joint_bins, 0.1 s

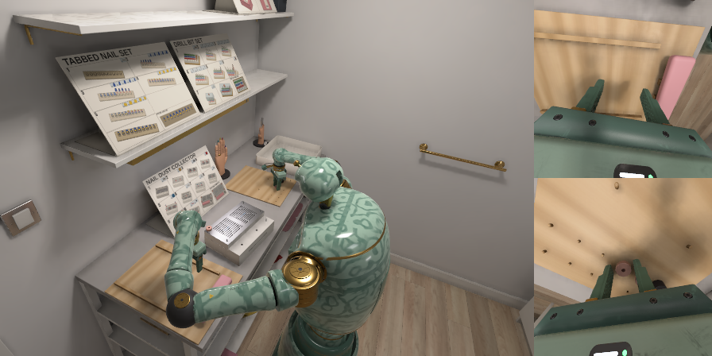R joints 60 73 -46 84 113 -110 -6, 490 -529 24, 1 0 -100, 74 -67 0, 36. L joints 97 45 -78 105 128 -121 3, 517 211 106, 1 0 -100, -99 13 0, 64. Torso joints 222. Base. Camera 12 754 971, 33 -77 -55, -90 -43 7

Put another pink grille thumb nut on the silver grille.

128 128 128 128 128 128 128 0 128 128 128 128 128 128 128 149 128 128 128 128
